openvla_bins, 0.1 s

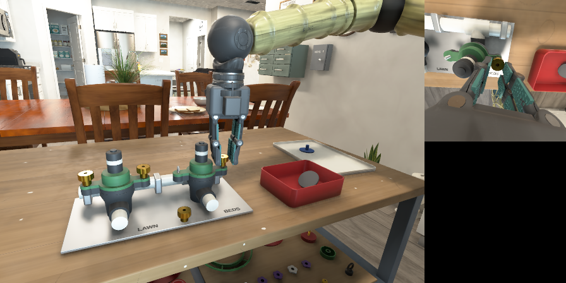R 27 26 526, -3 95 31, 98 -3 18, 24. Camera 1105, 4 -95 -31

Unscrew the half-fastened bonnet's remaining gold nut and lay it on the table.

129 128 129 129 100 119 44
